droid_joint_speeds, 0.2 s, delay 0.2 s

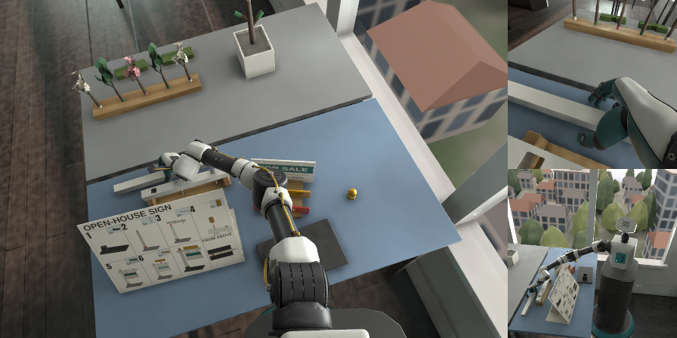R joints 13 60 53 -131 34 -121, 485 -669 785, 48 13 -87, 27 -96 0, 55, tips 15 11 125, 23 82 126, 6 81 125, -10 40 67, -21 39 60. Torso joints 302. Base. Camera 52 -85 1891, 8 -46 -88, -100 2 -9

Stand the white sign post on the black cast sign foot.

[0.01, -0.01, -0.01, 0.00, 0.00, -0.01, 0.57, -0.002, -0.006, 0.002, 0.000, 0.000, 0.000, 0.000, 0.000, 0.000, 0.000, 0.000, 0.000, 0.000, 0.000, 0.000, 0.000, 0.000, 0.000, 0.00]
